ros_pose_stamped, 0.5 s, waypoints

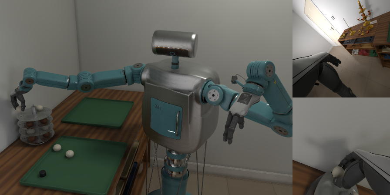R 585 -657 221, 0 0 -100, 20 -98 0, 32, tips 15 24 124, 21 71 125, 4 71 125. L 358 440 401, 0 0 -100, -100 0 0, 96, tips 15 12 123, 21 -106 124, 4 -106 125. Base. Camera 1150 709 841, -71 -59 -38, -65 76 2
right_pose: {position: {x: 0.5852, y: -0.6572, z: 0.2209}, orientation: {x: -0.995, y: -0.100, z: 0.000, w: 0.001}}
right_gripper: {position: 0.0321}
right_thumb: {thumb_x: 0.0152, thumb_y: 0.0239, thumb_z: 0.1240}
right_index: {index_x: 0.0208, index_y: 0.0712, index_z: 0.1255}
right_middle: {middle_x: 0.0042, middle_y: 0.0708, middle_z: 0.1253}
left_pose: {position: {x: 0.3583, y: 0.4402, z: 0.4014}, orientation: {x: 0.707, y: -0.707, z: 0.000, w: 0.000}}
left_gripper: {position: 0.0960}
left_thumb: {thumb_x: 0.0151, thumb_y: 0.0120, thumb_z: 0.1231}
left_index: {index_x: 0.0212, index_y: -0.1056, index_z: 0.1242}
left_middle: {middle_x: 0.0041, middle_y: -0.1062, middle_z: 0.1253}
base: {forward: 0.0000, left: 0.0000, turn_left: 0.000}

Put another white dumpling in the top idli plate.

right_pose: {position: {x: 0.5410, y: -0.6947, z: 0.2189}, orientation: {x: -1.000, y: -0.002, z: 0.001, w: 0.000}}
right_gripper: {position: 0.0170}
right_thumb: {thumb_x: 0.0154, thumb_y: 0.0272, thumb_z: 0.1237}
right_index: {index_x: 0.0218, index_y: 0.0672, index_z: 0.1245}
right_middle: {middle_x: 0.0043, middle_y: 0.0701, middle_z: 0.1244}
left_pose: {position: {x: 0.3584, y: 0.4401, z: 0.4011}, orientation: {x: 0.707, y: -0.707, z: 0.001, w: 0.000}}
base: {forward: -0.0002, left: -0.0001, turn_left: 0.000}
